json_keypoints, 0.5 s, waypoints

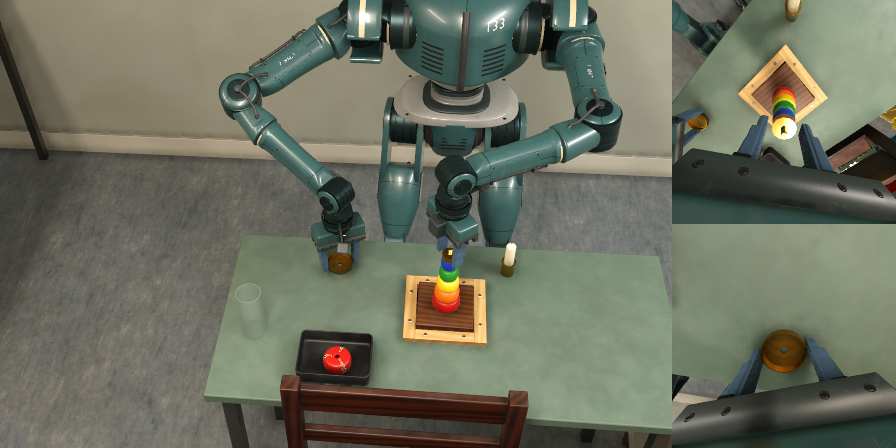R 392 -247 16, 0 0 -100, 45 -89 0, 61. L 506 -8 190, 0 1 -100, 82 58 1, 44. Base. Camera 1668 -62 1464, -69 -10 -72, -11 99 -3
{"right": {"points": [392.7, -247.0, 135.7, 374.1, -210.5, 15.9, 410.3, -282.9, 15.5]}, "left": {"points": [505.8, -9.0, 309.8, 532.3, 10.8, 190.2, 480.2, -25.8, 189.5]}, "base": [0.0, 0.0, 0.000]}

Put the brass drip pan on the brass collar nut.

{"right": {"points": [392.7, -246.9, 135.7, 376.0, -214.5, 15.8, 408.2, -278.8, 15.5]}, "left": {"points": [505.8, -8.5, 316.9, 534.8, 16.4, 197.2, 477.7, -31.2, 196.6]}, "base": [0.0, -0.2, 0.000]}
